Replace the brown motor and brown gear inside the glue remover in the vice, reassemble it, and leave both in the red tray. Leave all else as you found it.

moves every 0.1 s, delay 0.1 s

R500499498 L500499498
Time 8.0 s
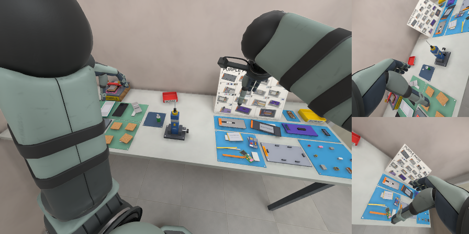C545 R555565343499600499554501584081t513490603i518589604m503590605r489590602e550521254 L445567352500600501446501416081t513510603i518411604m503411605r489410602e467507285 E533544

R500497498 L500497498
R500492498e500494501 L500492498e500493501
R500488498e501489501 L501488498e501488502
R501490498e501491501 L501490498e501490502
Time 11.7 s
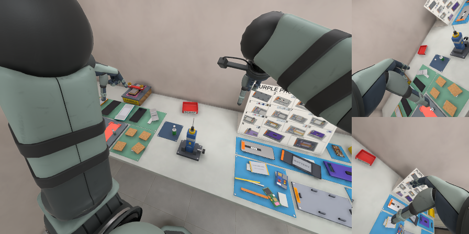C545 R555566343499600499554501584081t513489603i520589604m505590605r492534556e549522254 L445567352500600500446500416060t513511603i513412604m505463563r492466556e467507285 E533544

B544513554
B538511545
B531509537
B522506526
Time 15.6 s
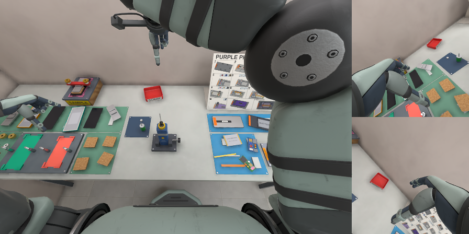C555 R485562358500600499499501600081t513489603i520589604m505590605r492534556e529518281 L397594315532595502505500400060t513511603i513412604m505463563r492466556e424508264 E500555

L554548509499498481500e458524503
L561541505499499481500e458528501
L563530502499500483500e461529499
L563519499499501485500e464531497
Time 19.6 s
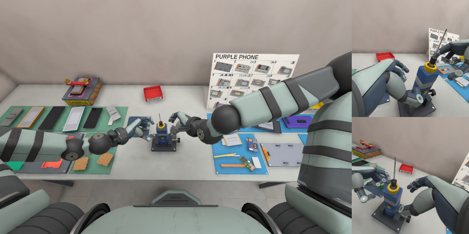C555 R495615318442582499500501600048t513509605i520570605m505570605r492534556e578538298 L476623320586550500500500400031t513491591i513431591m505463562r492466555e386556276 E500555

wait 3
R501499499
hold
hold
R493502499t500502500i500498500m500498500 L506504498t500497500i500503500
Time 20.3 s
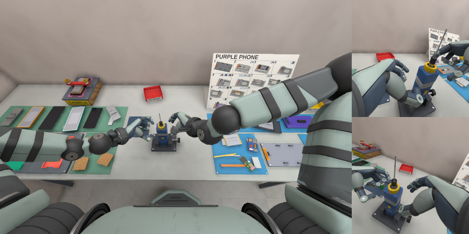C555 R495615318442582499500501600048t513509605i520570605m505570605r492534556e578539298 L476623320586550500500500400031t513491591i513431591m505463562r492466555e386556277 E500555

R486504500t500505500r500500499 L511508497t500494500i501506499m500500499r500500499
R485504500t501519497i500491499m500491498r500500498 L512508498t500499500i500501500m500500501r500500501
R486503500501500500500t500501500i500498500m500499500r500500499 L512505499t500499500i500501500m500500501r500500501
R487502498 L512502498t500501500i499499501m500500501r500500501
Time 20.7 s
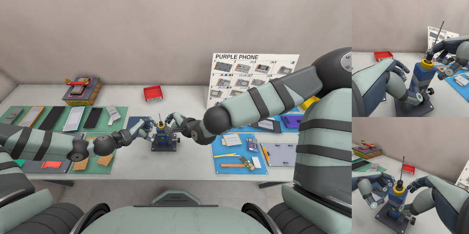C555 R490617319442582499500501600040t513514605i520567605m505567605r492534555e572538300 L479626319586550500500500400025t513487591i513435591m505463562r492466555e389558281 E500555

R489500499r500500501 L512500498
R494500499 L508500498m500500499r500500499
hold
R501499499
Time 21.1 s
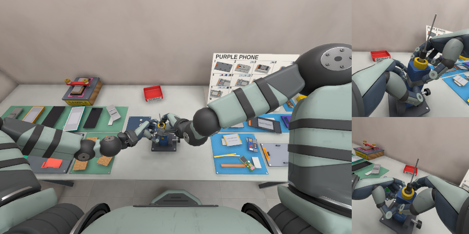C555 R485618318442582500500500600042t513512605i520566605m505567605r492534555e565538301 L483627319586550500500500400027t513488591i513434592m505463563r492466556e392560285 E500555

Rt500503500i500498500m500498500 Lt500498500i500502500
Rt500506500i500495500m500495500 Lt501495500i501505500
Li501505500
Rt500505500i500495500m500495500 Li501505500
Rt500505500i500495500m500495500 Li500506500
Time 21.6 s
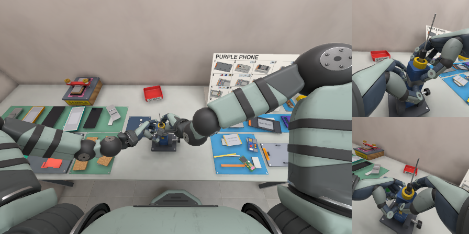C555 R485618319442582500500500600035t513515605i520563606m505563605r492534555e565538301 L483627319586550500500500400022t513484591i514437592m505463562r492466555e392560285 E500555

Rt500505500i500499500m500495500 Li500500499
Rt500508498i500496499m500497499 Lt500500499i501505498
Rt502525492i499488497m500490496r500500498 Lt500489496i502514493m500500498r500500498
Rt504538482i498479493m499482492 Lt501480493i504522489m500500497
Rt505541479i498477492m499480491r500500497 L501499498499500500500t502477492i505523487r500500497
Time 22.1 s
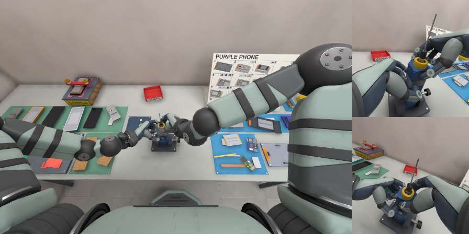C555 R485618318442582500500500600029t513519604i520561605m506561605r492534555e565538301 L483627319586550500500500400018t514482590i514440591m505463561r492466554e392560285 E500555

Rt505541479i497476492m499478491 Lt502477491i505524486m500500497
R501496499r500500498 L501500498t502476489i504525485m500500497r500500498
R501493499r500500498 L501503498i505525485r500500498
R501490499r500500498 Lm500500497r500500498
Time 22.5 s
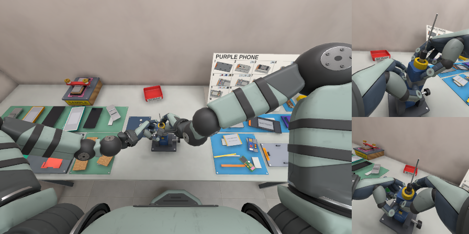C555 R485617318442582500500501600027t512520604i519560605m506560605r492534552e565538301 L483627319587550500500499400018t513482591i514440592m505463557r492466552e392559285 E500555

R502490498
R501492499r500500498 Lm500500498r500500498
R501493499 Lm500500498r500499498
R501495499
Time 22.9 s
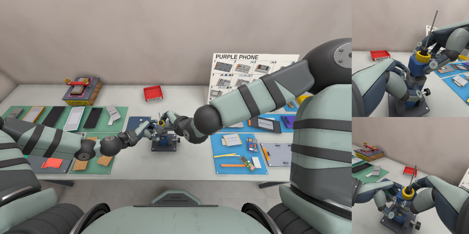C555 R485613319442582500500500600027t512520604i518560605m506560605r492534550e566535300 L483627319587550500500500400018t514482591i514440592m505463555r492466549e392560285 E500555

Rr500501498
Lm500499499r500499499
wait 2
Rr500501499
hold
R502500498
hold
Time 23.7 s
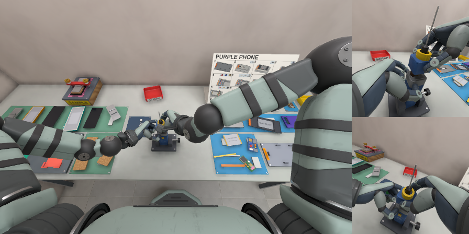C555 R485613319442582500500500600027t512520604i518560605m506560605r492536547e566534299 L483627319587550500500500400018t514482591i514440592m505462553r492465548e392560285 E500555

hold
R501499499
hold
R502495500t505535485i499480494m499482493 L501502498t501487495i502514494
R504487501t504529488i500483495m499485494 L501500498t500500499i500501500
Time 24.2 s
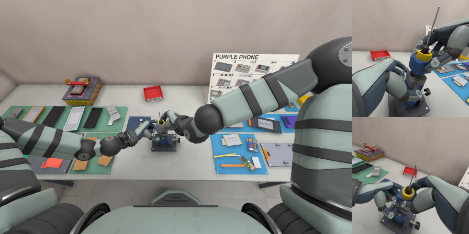C555 R485613319442582500500500600027t512520604i518560605m506560605r492536547e567534299 L483627319587550500500500400018t514482591i514440592m505462553r492465548e392560285 E500555

R508487505t503526491i500485496m499487495 Lt500501500i500499500
R514495511t502523493i499487497m499488496
R520507518t502521493i499488497m499489496 L497498499t500502500i500499500
R527520524t502520494i499489497m499490496 L491496499500500501500
